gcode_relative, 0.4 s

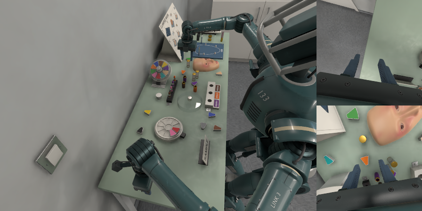R 460 -473 915, -1 -6 -100, -100 8 1, 48. L 450 368 970, 0 0 -100, 0 -100 0, 47. Base. Camera 305 584 1620, 24 -64 -73, -96 -26 -9

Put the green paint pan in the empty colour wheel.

T1 G91 G1 X5.1 Y-102.9 Z-3.2 A2.3 B-0.3 C2.0 S48.1
